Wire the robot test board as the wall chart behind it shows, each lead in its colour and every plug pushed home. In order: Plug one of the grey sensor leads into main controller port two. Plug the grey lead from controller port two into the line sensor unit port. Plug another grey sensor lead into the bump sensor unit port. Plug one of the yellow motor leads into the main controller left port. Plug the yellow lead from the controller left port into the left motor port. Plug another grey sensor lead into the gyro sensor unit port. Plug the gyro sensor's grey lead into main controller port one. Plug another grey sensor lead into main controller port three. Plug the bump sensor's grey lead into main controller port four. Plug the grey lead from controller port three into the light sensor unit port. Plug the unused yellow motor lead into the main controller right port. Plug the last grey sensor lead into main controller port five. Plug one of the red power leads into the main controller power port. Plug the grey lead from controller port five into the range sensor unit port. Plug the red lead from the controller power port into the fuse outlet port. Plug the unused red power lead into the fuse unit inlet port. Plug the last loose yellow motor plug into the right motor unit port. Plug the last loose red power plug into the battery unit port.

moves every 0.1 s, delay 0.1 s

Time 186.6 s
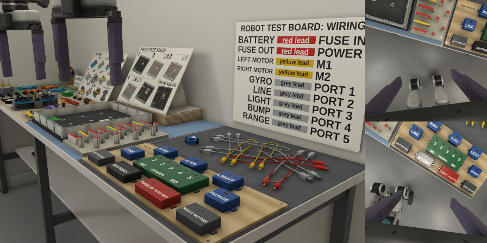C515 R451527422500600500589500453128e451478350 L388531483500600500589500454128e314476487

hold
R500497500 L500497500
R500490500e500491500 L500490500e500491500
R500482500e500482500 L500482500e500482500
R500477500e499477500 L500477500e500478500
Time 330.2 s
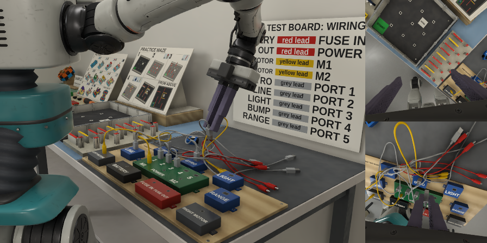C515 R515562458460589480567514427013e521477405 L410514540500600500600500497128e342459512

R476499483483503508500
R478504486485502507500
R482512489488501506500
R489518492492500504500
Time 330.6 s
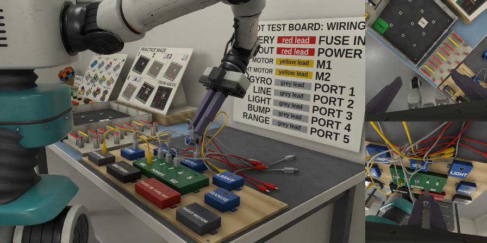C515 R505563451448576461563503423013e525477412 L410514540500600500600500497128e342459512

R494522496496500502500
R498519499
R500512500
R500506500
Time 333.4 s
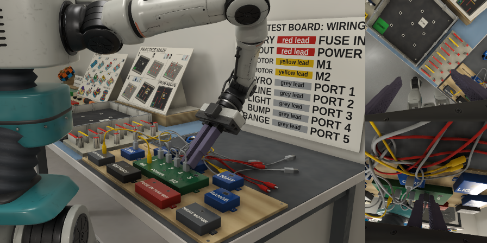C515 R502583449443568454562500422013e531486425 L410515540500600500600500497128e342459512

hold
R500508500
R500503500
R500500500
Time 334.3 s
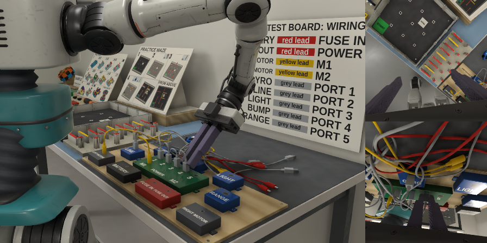C515 R501583448445570456562500422013e530485423 L410514540500600500600500497128e342459512

R500502501500500500510
R500502501500500500508
hold
hold
R501500500
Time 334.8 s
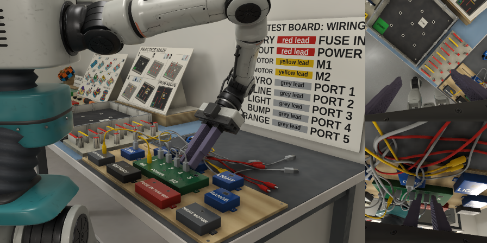C515 R501583449444570455562500422020e531485424 L410514540500600500600500497128e342459512

R503497502
R506492505
R512484509e499501495
R516476512
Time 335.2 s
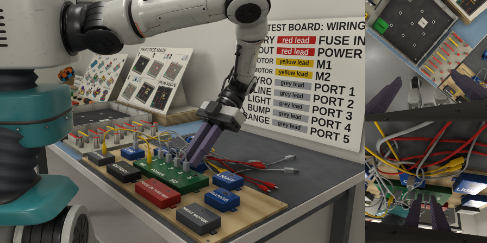C515 R503581450445570456562500422021e530485423 L410514540500600500600500497128e342459512

R518469512500500497500
R519466509499501494500
R520471506499502489500
R521479503498503485500
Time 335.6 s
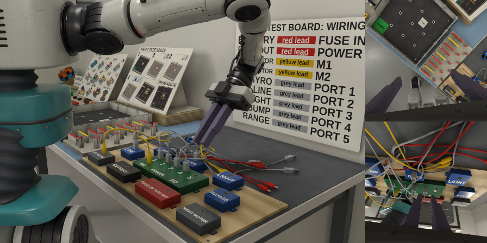C515 R511568455448573456562497421021e529484420 L410514540500600500600500497128e342459512

R524488502498504481500
R527496502499505478500
R529500502500505477500
R530501503501506477500
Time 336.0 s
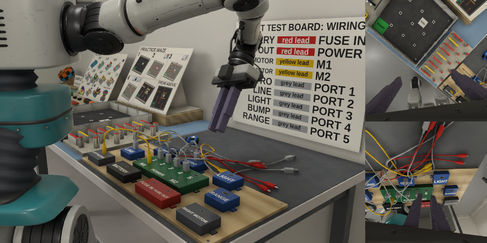C515 R521562456468584457553479418021e527479416 L410514540500600500600500497128e342459512

R529502503502506477500e496495493
R529502503503506477500
R529501503504507477500
R529500503505507477500
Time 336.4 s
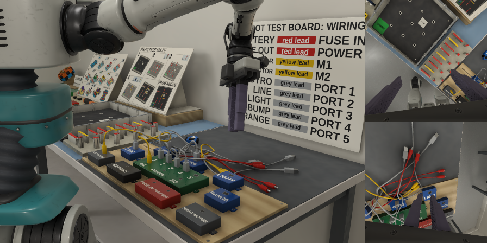C515 R535563457496592461535465413021e525476413 L410514540500600500600500497128e342459512

R529500504506506478500
R529500504507506478500
R529499504508507478500
R529499504510506479500
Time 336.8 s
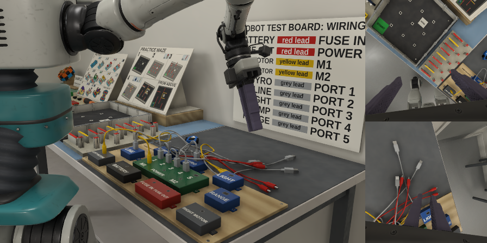C515 R546563459521592468516464408021e523472411 L410515540500600500600500497128e342459512

R529499504511506479500e495498492
R529500504511506479500e498502494
R528505504512505480500
R526512504512504482500
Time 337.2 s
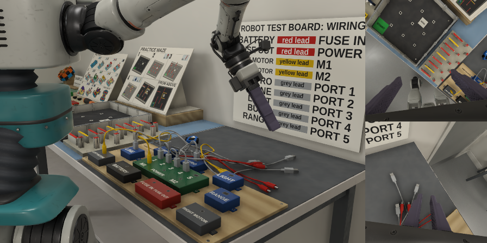C515 R561563461550584479494479402021e521471409 L410514540500600500600500497128e342459512

R521520503510503486500
R516525503508502489500
R510524502505501493500
R505521501503501496500
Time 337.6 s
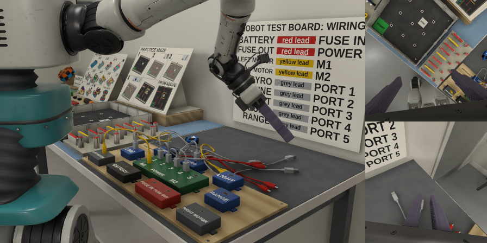C515 R570571462567573488486497401021e524475411 L410514540500600500600500497128e342459512

R502514500
R500508500
R500504500
R500501500
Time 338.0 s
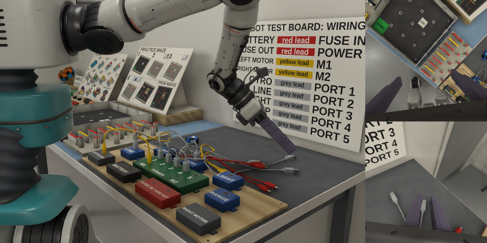C515 R572577462570571489485500401021e526478415 L410514540500600500600500497128e342459512

hold
hold
R499503500
R498507501500501500500
R498513502500501499500
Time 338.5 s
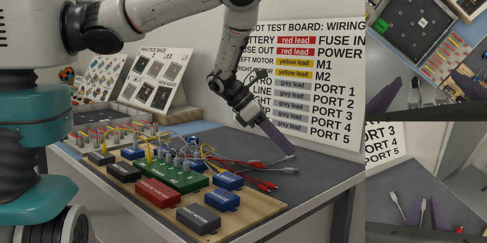C515 R571579462570571489485500401021e526478416 L410514540500600500600500497128e342459512

R497518502500501499500
R498521501
R499521500
R500517500
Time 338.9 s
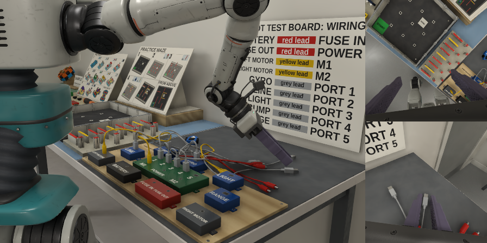C515 R570587463570570488484500401021e529483421 L410515540500600500600500497128e342459512

R500512500
R500506500
hold
hold
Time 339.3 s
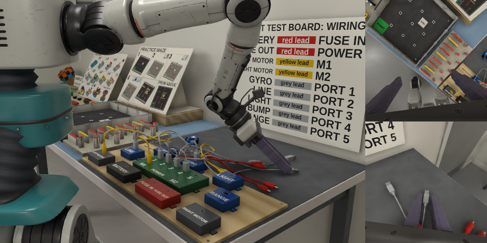C515 R570591463570570489484500401021e531486424 L410514540500600500600500497128e342459512

R499500500500501500479
hold
hold
hold
hold
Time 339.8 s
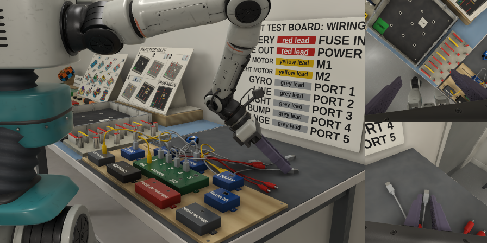C515 R570591463570570488483500401017e531486424 L410514540500600500600500497128e342459512

hold
hold
hold
R500495500
R500489500e497496490
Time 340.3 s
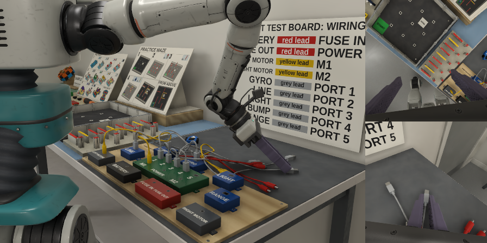C515 R570591463570570488483500401013e531486424 L410515540500600500600500497128e342459512

R500481499500499501500
R500474498498499502500
R497473494496499505500
R494475490493498509500
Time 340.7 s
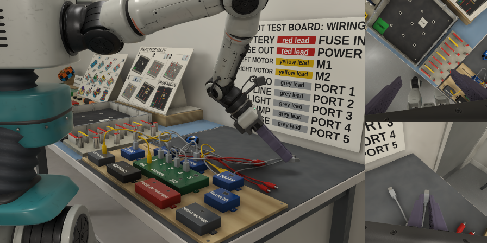C515 R570582462568572487484498401013e528482418 L410514540500600500600500497128e342459512

R492478486490497514500
R489482483488496518500e488484486
R487488483487495520500e491489490
R485494483487494521500e495493496
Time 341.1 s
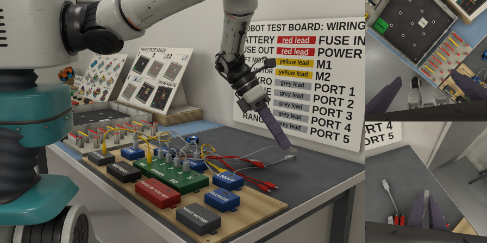C515 R566573456552583478492479402013e523473411 L410514540500600500600500497128e342459512

R483501484488493522500e499497500
R482506485490493523500
R481506486491493524500
R480504488492493524500
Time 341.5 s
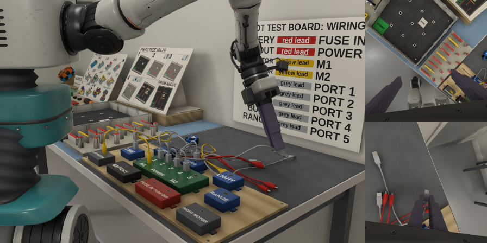C515 R559573450528591469509465407013e522471410 L410514540500600500600500497128e342459512

R479501490494493524500
R479498490495492524500
R478495491496492524500
R477493492496493524500e506511505
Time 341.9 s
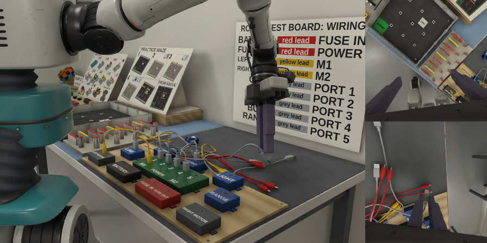C515 R549573444494592460536465414013e524473412 L410514540500600500600500497128e342459512

R476489493498493525500
R476487495499493525500
R476485496500494524500
R476486498501495523500
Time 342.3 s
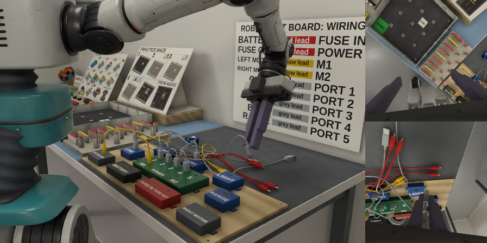C515 R538568442465583456555481419013e526477415 L410514540500600500600500497128e342459512

R480493498502496519500
R485503498501497515500
R491513499500498509500
R496519500500499504500
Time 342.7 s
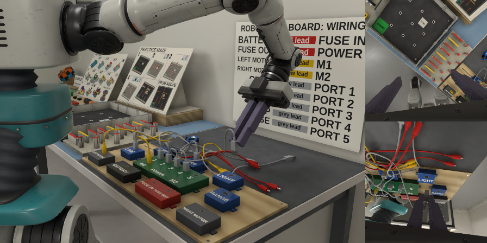C515 R531566441448573456562497422013e528481417 L410514540500600500600500497128e342459512

R499516500
R499510500501500500500
R500505500
hold
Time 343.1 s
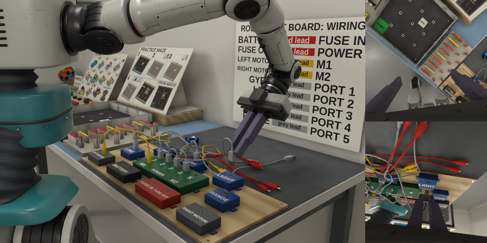C515 R529573441445571455563500422013e529483420 L410514540500600500600500497128e342459512

hold
hold
R500506500500501500500
R500512501
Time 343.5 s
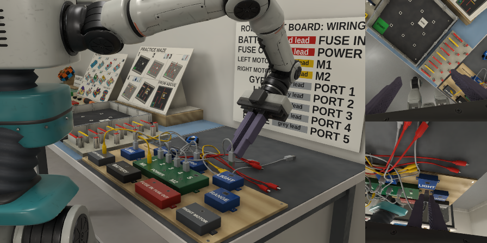C515 R529573441445571456563500422013e529484421 L410514540500600500600500497128e342459512

R500513501
R500511500
R500510500
R500510500
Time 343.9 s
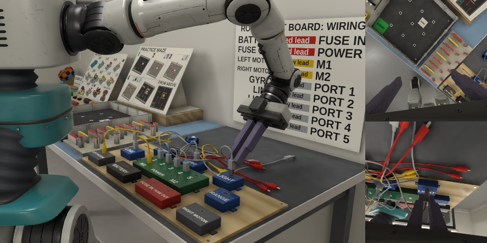C515 R529578441445571456562500422013e530486423 L410515540500600500600500497128e342459512

R500511500
R500512500
R499514499
R499517499
